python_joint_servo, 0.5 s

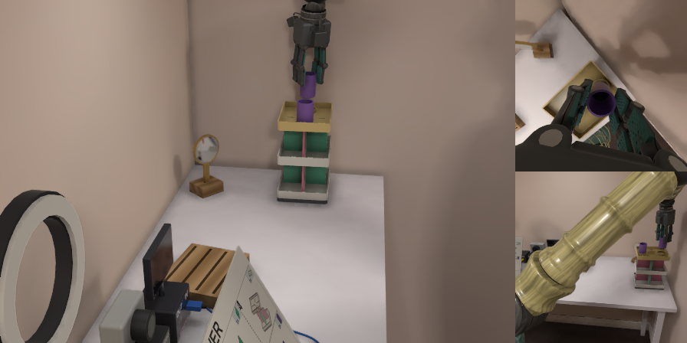R joints 152 41 8 86 -48 -66 52, 768 -570 301, 8 -8 -99, -72 -69 0, 40. Torso joints 589. Base. Camera 281 1058 765, 33 -86 -40, -93 -36 0
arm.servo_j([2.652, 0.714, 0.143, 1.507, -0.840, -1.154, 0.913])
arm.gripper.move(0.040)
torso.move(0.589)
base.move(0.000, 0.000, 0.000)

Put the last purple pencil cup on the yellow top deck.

arm.servo_j([2.641, 0.715, 0.139, 1.512, -0.841, -1.142, 0.911])
arm.gripper.move(0.038)
base.move(0.000, 0.000, -0.001)
